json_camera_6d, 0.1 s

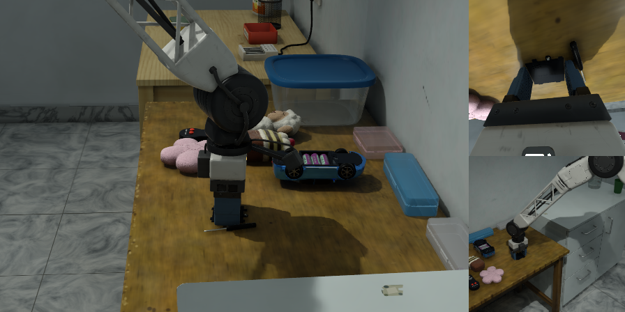R -10 83 1140, -2 92 39, -4 39 -92, 59. Camera 532, 1 -92 -39
{"arm": {"position": [-0.010, 0.083, 1.140], "rotation": [0.999, 0.034, -0.030, -0.041, 0.388, -0.921], "gripper": 0.059}}

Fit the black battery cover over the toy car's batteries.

{"arm": {"position": [-0.010, 0.085, 1.140], "rotation": [0.999, 0.035, -0.030, -0.041, 0.387, -0.921], "gripper": 0.048}}
